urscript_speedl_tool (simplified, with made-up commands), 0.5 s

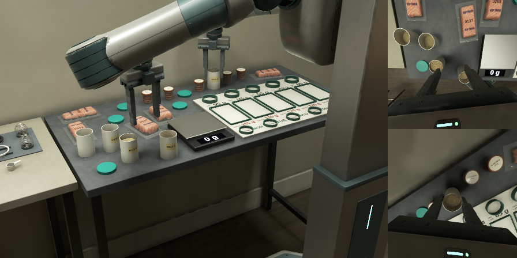R 78 700 1821, 0 100 0, 98 0 -19, 54. L -160 627 1270, 0 100 0, 78 0 62, 76. Base. Camera 761, -1 47 88, 100 1 0

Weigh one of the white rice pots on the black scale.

right: speedl(in_tool([-0.003, 0.001, -0.070, 0.00, 0.00, 0.00]), a=5)
right: rq_move(162)
left: speedl(in_tool([0.000, 0.000, 0.000, 0.00, 0.00, 0.00]), a=5)
left: rq_move(104)
set_base([0.000, 0.000, 0.000])
